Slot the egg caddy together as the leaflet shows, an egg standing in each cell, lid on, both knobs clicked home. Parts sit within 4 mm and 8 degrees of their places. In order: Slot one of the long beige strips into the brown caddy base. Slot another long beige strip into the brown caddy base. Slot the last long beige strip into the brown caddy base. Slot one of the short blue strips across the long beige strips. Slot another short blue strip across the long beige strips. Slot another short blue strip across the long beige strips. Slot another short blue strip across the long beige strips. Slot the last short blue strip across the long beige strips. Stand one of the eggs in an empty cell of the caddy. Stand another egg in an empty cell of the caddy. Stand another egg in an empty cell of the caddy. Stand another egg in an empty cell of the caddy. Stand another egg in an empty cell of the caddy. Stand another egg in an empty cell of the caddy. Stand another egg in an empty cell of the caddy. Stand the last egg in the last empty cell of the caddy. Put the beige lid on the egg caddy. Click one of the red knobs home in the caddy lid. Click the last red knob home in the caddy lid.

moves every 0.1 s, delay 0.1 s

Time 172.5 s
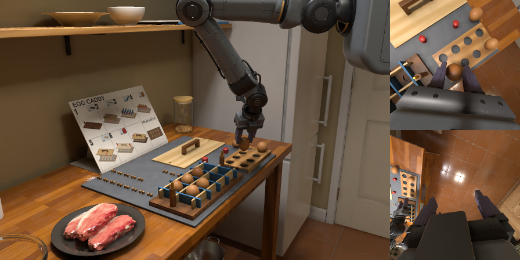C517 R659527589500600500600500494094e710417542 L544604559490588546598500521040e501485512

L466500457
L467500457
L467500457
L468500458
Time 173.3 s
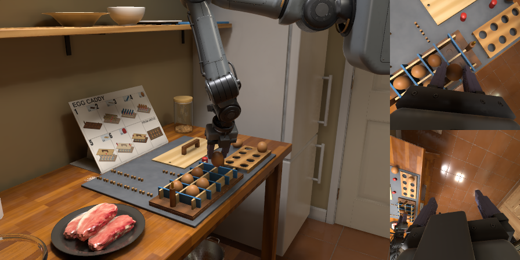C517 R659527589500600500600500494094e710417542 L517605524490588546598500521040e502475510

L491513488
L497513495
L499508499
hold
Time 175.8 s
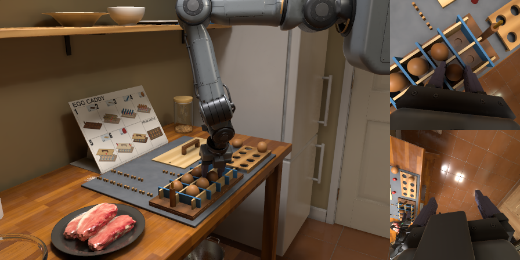C517 R659527589500600500600500494094e710417542 L514619519490589546598500521044e500488509

L509460512
L518471524
L526485535
L531496540
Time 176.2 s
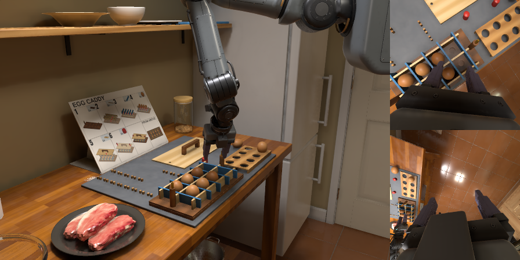C517 R659527589500600500600500494094e710417542 L518603525490588545598501521054e502473511

L530502541
L531505541
L531505541
L531504541
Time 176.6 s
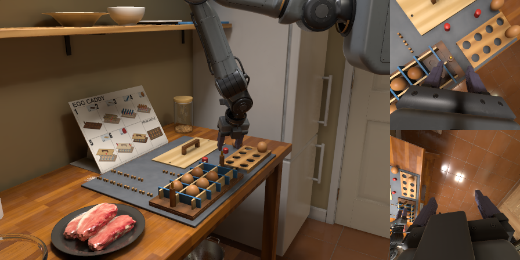C517 R659527589500600500600500494094e710417542 L533604545490588546598500521054e501476511

L530504541
L530504541
L530505541
L531505541
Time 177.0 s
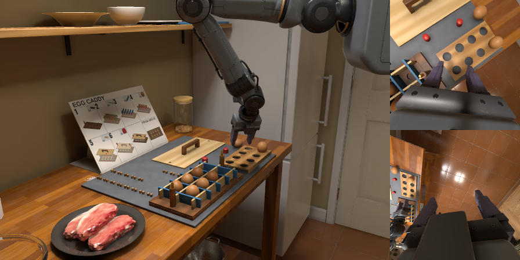C517 R659527589500600500600500494094e710417542 L545605561490588546598500521054e501485512

L530504541
L529503540500500501500
L528504538
L526505533e514540524
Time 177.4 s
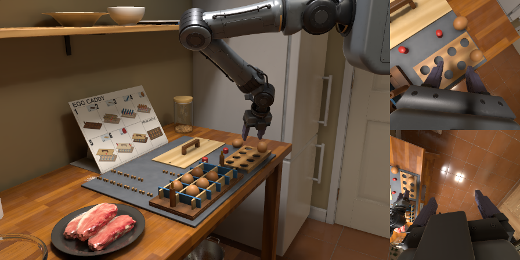C517 R659527589500600500600500494094e710417542 L559607582489588546598501521054e504510520

L522505529e515532524
L518506524
L514508518
L510510512
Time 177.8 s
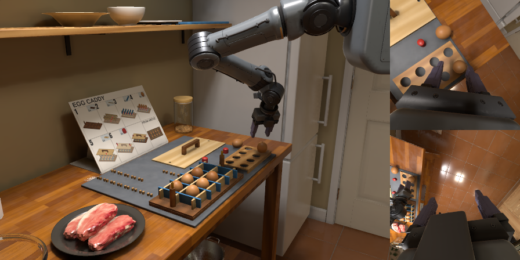C517 R659527589500600500600500494094e710417542 L568609593489588546598501521054e508519527

L505510507
L502507503
hold
hold
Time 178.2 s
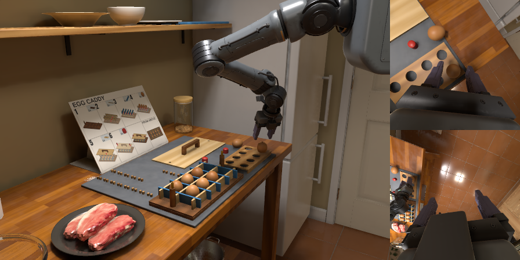C517 R659527589500600500600500494094e710417542 L570613597489588546598501521054e511525530

hold
L500506499
L500512499500500499500
L500517500
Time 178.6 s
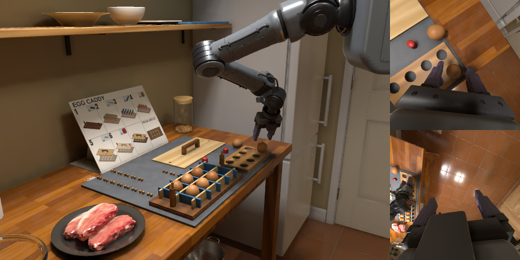C517 R659527589500600500600500494094e710417542 L570616597490588546598501521054e511525530

L500518500501500500482
L501514499
L500507500
hold
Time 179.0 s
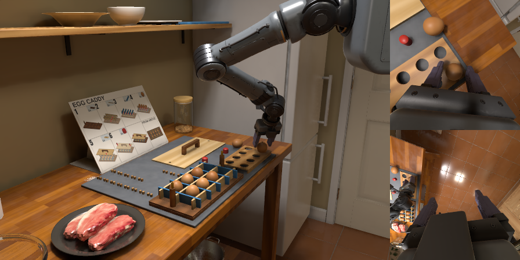C517 R659527589500600500600500494094e710417542 L571622597490588546598501521054e512527529

L500500500
hold
hold
L500500500500500500495
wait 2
L500487500500500500508
